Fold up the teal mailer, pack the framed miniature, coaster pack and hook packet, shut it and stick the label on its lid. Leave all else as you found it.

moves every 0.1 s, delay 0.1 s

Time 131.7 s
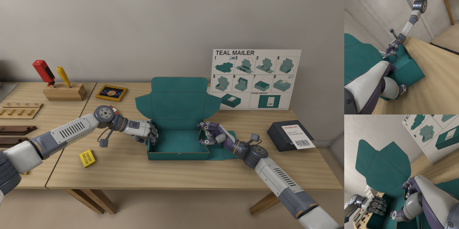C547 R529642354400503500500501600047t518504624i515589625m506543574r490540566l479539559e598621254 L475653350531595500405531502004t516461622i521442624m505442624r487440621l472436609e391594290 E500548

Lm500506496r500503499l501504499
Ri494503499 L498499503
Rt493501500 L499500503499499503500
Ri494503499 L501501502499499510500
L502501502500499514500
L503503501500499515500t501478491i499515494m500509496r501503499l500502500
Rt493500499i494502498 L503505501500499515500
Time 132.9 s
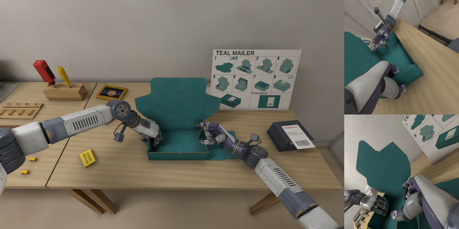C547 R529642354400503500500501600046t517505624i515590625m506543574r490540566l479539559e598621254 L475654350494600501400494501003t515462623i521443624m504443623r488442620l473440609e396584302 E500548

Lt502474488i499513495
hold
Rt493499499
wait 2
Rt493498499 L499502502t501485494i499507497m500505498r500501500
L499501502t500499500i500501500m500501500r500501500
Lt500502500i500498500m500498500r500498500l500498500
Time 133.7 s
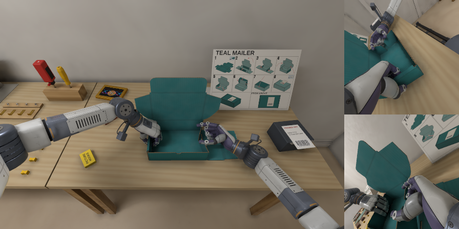C547 R529642354400503500500501600048t517504624i515590625m506543574r490540566l479539559e598621254 L475654350490599500401490501004t515462623i521443624m504443623r488442620l473440609e397583302 E500548

L499501502t500504500i500496500m500496500r500496500l500496500
Ri494504499 L499500502t500511500i500490500m500491500r500492500l500491500
L499500501t500518501i500482501m500486501r500484501l500488501
L500500501i500484501m500483502l500487500
L500498501i500492500m500491501l499491500
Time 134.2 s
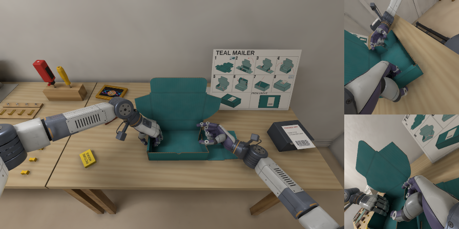C547 R529642354400503500500501600049t517503624i515591626m506543574r490540566l479539559e598621254 L475654350489599500401489501033t515477624i521427625m504429624r488429621l473428610e397583302 E500548

L500488502500500497500i500499500m500497501r500497500
L499477502500500495500
Ri495502498 L498469502500500494500t500501500l500499500
L498464502500500495500e488486497
L498460503499500496500e489482499
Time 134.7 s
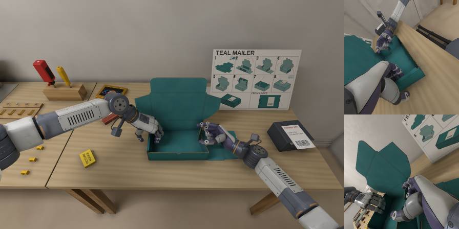C547 R529642354400503500500501600048t517503624i515590626m506543574r490540566l479539559e598621254 L474645350495600501400495501044t515482624i521423625m504423625r488424621l472421609e393581301 E500548

L501459503499500497500
L516475503499500498500
Rt492498499i494504498 L533494503
L542507502
Ri494504499 L541510503
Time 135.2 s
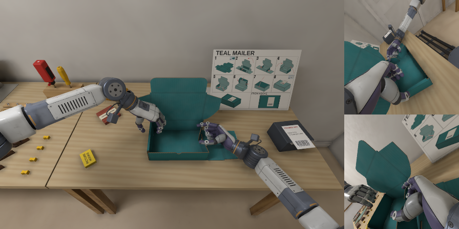C547 R529642354400504500500501600048t517503624i515590625m506543574r490540566l479539559e598621254 L480631351500600500400500501044t515483624i521423625m504423625r488424621l472421609e394576303 E500548

L534515502e524506513
Ri494505499 L526522502
L516530502
Ri495504499 L509538502
L504543501
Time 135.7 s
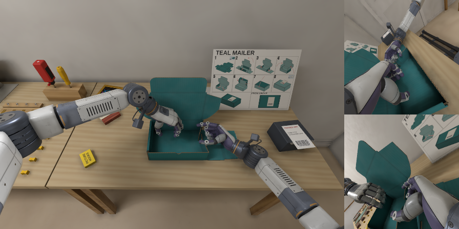C547 R529642354400503500500501600048t517503624i515591625m506543574r490540566l479539559e598621254 L496641350499600500400499501044t515483624i521423625m504423625r488424621l472421609e406582308 E500548

L501542501
L500534502
L500522502
Ri495503498 L501516502
L500514501e503503499
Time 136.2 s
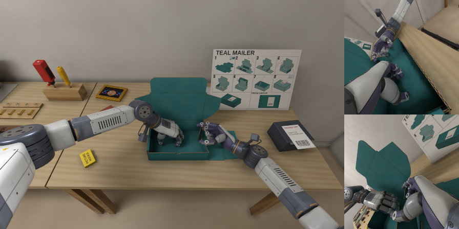C547 R529642354400503500500501600049t517503624i515591626m506543574r490540566l479539559e598621254 L496656350500600500400500501044t515483624i521423625m504423625r488424621l472421609e410589306 E500548

Rt493499500 L499514501
Ri495502499
Lt499498500
Rt492499499 Li500498501
Lm500498501
R504505501t497504497i499492490 Lt499497501
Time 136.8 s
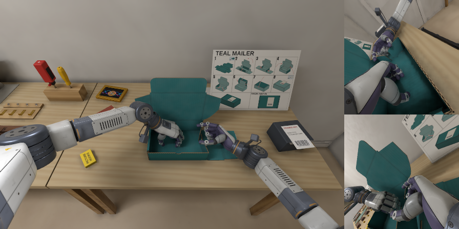C547 R529642354400503500500501600049t517503625i515591625m506543574r490540566l479539559e598621255 L497657351500600501400500501044t516484624i521425625m504425625r488424621l472421609e410589307 E500548

R509491501499501500500t499510489i501487483 Li500497501
R513480501501499499500t499511483i501489484 Lt498496500m500498500
R516472501504496497500t500508486i501497493 Lt498496500i499497500m500498500
R519474501507491492500t499503493i500497498
R523479501510486486500t499502498 Li499496501
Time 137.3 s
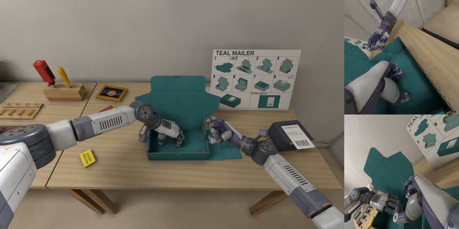C547 R534634353400507497497498600028t517517608i516577608m506543574r490540566l479539559e604618253 L497657351500600500400500501045t516484625i521425625m504423625r488424621l472421609e410589307 E500548

R526485501513480481500t500505499i500497499 Lt497495500i499496501
R527490501515475477500t501512497i501492497m500500497r500501498l500500498e520468532
R527493500517473475500t500503499i500497499m500501500r500501500l500499500e516468534
R528493500518472474500t500497500i500502501m500500501r500500501 Lm500501500
R526497499519473475500t500494501 Lt496494499i500498500
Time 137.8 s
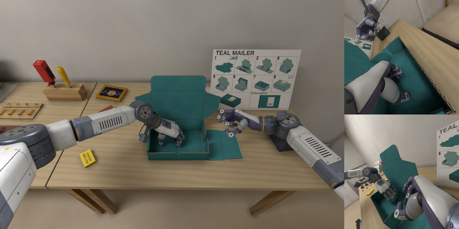C547 R548628350418547468456482588018t516524606i517571606m506544573r490541565l478539559e614603265 L497656351500600500400500500046t516484625i521423626m504423625r488424621l472421609e410589307 E500548

R524501500520473476500
R521508500522473478500
R519513501525474481500 Li500499500
R517520501527474483500 Lt496493499
R516525501528473485500
